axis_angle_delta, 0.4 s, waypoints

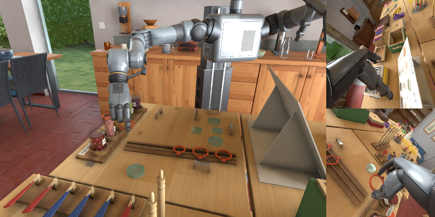R 501 -645 122, 0 0 -100, 99 -16 0, 35, tips 17 8 124, 26 76 125, 6 44 73, -13 40 65. L 588 -44 384, 0 0 -100, -100 0 0, 96, tips 17 13 122, 29 -106 123, 6 -107 125, -18 -107 121. Base. Camera 1136 -672 458, -88 22 -41, 25 97 0

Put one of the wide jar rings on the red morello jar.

right position: -1.5 -10.3 0.2; rotation: -0.04 0.02 -1.00 5.7; gripper: 3.3; thumb: 0.0 0.2 0.0; index: 0.0 -0.1 0.0; middle: 0.0 0.0 0.1; ring: 0.0 0.0 0.0
left position: 0.0 0.0 0.0
base: 0.0 0.0 0.0
